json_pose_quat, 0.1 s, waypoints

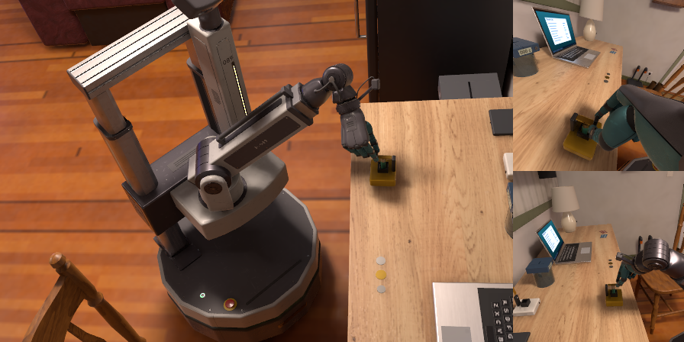R 436 307 95, 33 29 -90, 65 -76 -1, 0, tips 16 36 121, 15 66 123, 7 33 73, -8 29 66, -18 30 58. Camera 1198 -440 1336, -58 29 -76, 61 77 -17
{"arm": {"position": [0.436, 0.307, 0.095], "rotation": [0.083, -0.914, -0.337, -0.211], "gripper": 0.000, "thumb": [0.016, 0.036, 0.121], "index": [0.015, 0.066, 0.123], "middle": [0.007, 0.033, 0.073], "ring": [-0.008, 0.029, 0.066], "little": [-0.018, 0.030, 0.058]}}

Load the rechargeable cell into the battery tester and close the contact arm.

{"arm": {"position": [0.435, 0.305, 0.101], "gripper": 0.002, "thumb": [0.016, 0.032, 0.121], "index": [0.015, 0.069, 0.123], "ring": [-0.009, 0.029, 0.066], "little": [-0.017, 0.030, 0.059]}}
